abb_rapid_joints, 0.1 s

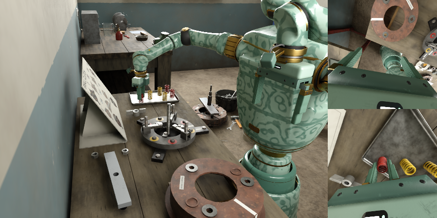R joints 115 79 -124 86 -110 82 -147, 452 -547 40, 0 -1 -100, -77 -63 0, 27. L joints 138 58 -98 115 164 -129 105, 416 267 323, 0 0 -100, 0 -100 0, 110. Torso joints 246. Base. Camera 907 631 582, -41 -80 -44, -90 45 2
T_ROB_R: MoveAbsJ [115.4,78.8,-124.2,86.0,-109.7,82.0,-147.1], vmax, fine, tool0;
T_ROB_R: g_MoveTo 26.6;
T_ROB_L: MoveAbsJ [138.3,58.0,-97.7,114.8,163.9,-129.1,105.1], vmax, fine, tool0;
T_ROB_L: g_MoveTo 110.0;
Set_torso [246.2];
Set_base [0.0,0.0,0.0];

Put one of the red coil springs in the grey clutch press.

T_ROB_R: MoveAbsJ [115.6,79.0,-124.2,86.1,-109.9,82.3,-147.3], vmax, fine, tool0;
T_ROB_R: g_MoveTo 0.0;
